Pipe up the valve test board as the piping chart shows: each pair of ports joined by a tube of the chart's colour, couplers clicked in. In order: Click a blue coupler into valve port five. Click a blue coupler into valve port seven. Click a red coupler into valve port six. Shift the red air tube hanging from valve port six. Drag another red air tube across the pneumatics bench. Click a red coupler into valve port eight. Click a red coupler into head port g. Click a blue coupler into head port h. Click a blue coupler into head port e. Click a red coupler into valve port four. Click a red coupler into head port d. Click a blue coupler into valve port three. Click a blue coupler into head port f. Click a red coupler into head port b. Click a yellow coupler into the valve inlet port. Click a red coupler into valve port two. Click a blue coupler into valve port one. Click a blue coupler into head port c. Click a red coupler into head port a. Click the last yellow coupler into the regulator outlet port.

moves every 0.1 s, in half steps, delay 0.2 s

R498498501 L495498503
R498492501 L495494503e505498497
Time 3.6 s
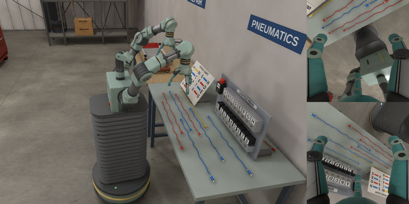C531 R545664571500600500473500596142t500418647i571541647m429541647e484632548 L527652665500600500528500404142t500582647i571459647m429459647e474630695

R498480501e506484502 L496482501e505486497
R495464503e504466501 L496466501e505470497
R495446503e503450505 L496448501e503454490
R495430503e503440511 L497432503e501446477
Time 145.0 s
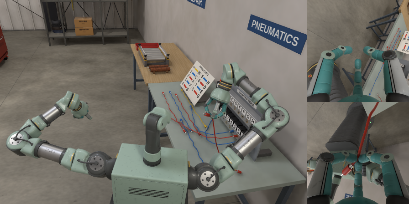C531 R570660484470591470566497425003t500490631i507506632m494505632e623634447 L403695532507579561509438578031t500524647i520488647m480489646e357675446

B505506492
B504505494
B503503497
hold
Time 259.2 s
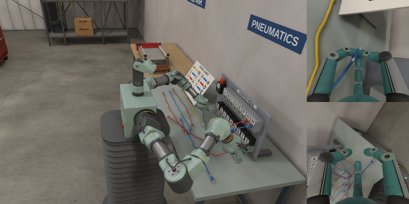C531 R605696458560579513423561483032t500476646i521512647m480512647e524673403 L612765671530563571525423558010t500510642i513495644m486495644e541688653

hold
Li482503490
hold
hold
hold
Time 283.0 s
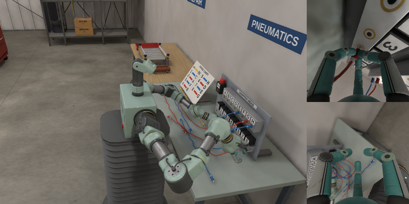C531 R605696458560579513423561483032t500476646i521512647m480512647e524673403 L637755593590528466544450574008t500509641i514495644m488496643e531717654

L519496506t500497499i474506484
L521496506
L523496507i476506485
Li476507485
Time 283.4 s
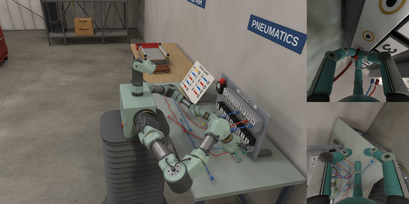C531 R605696458560579513423561483032t500476646i521512647m480512647e524673403 L639755594590528466544450574007t500507641i513493644m488496643e532717653

Lm524505485
L508496500t500499500
L504496499i477509485
L499496498
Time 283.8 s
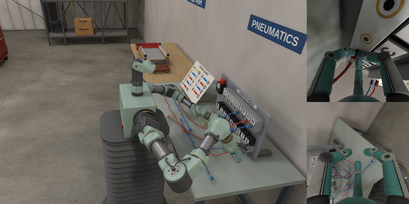C531 R605696458560579513423561483032t500476646i521512647m480512647e524673403 L640755594590529466544450574007t500507640i513492643m488496643e532717653

L494498498m524504486
L490498497i476509484
L489498497500500500500i475510483m524503486
Li474510483
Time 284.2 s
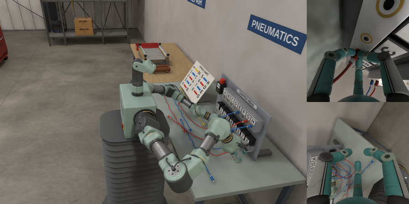C531 R605696458560579513423561483032t500476646i521512647m480512647e524673403 L640755594590528466544450574007t500507641i513493643m489497643e532717653

L490496497
hold
Li474509482
Lt500498499m524501486
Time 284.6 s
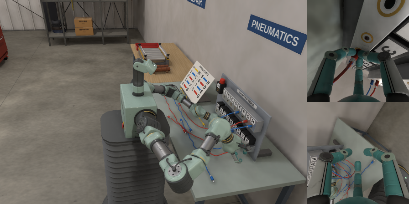C531 R606696458560579513423561483032t500476646i521512647m480512647e524673403 L639755594590529467544449574007t500508641i513494643m489498643e531717653

Li478509485m521502488
L494496498t500499500i490504495m509501496
L496496501t500501500i500499500m499500500
Lt500502500i501499500m499499500
L496498501t500503500i502498500m498498500
L494498500t500503500i502498500m498497500
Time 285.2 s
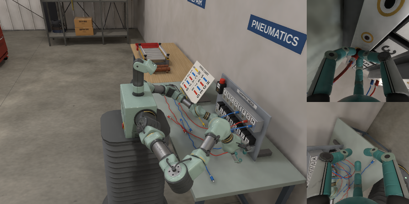C531 R605696458560579513423561483032t500476646i521512647m480512647e524673403 L639755594590529467544450574010t500509642i515494644m487498643e531717653

L492498500m498498500
L487496502
L482492505t500504501i501499500m497497501
L468488517t500507503i501498501m496495502
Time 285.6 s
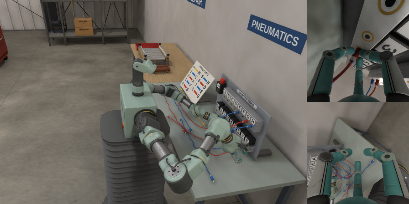C531 R605696458560579513423561483032t500476646i521512647m480512647e524673403 L638755594590529466544449574016t500513642i518492644m485496643e531717654

L455480532t500508504i502497502m496495503
L434466551505492504500t500506503m497496502
L418450565512482510500t500504501m498497501
L411428565516472515500t500502501i501499501
